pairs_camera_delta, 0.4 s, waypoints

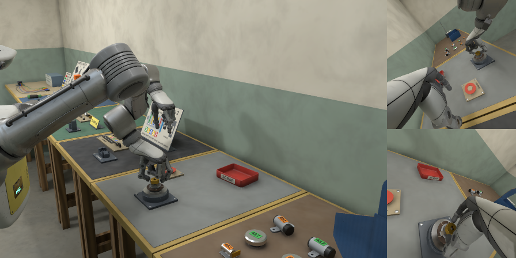R -126 170 1139, 0 95 30, 98 7 -21, 18, tips 16 26 122, 17 76 124, 7 46 75, -11 45 66. L -122 -4 1388, 2 96 28, -68 -19 71, 44, tips 12 -9 134, 16 -93 135, 7 -47 80, -10 -43 71. Base. Camera 556, -1 -96 -29

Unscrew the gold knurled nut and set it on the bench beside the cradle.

R: position x=-1 y=+0 z=+0 rotation rx=-0.4 ry=+48.6 rz=+14.3 grip=-7 thumb thumb_x=+1 thumb_y=+5 thumb_z=+0 index index_x=+1 index_y=-6 index_z=+0 middle middle_x=-1 middle_y=+1 middle_z=+5 ring ring_x=+0 ring_y=-1 ring_z=+6 | L: position x=+0 y=+0 z=+0 grip=-1 index index_x=+0 index_y=+0 index_z=+0 middle middle_x=+0 middle_y=+0 middle_z=+0 ring ring_x=+0 ring_y=+0 ring_z=-1 | base forward=+0 left=+0 turn_left=+0.0
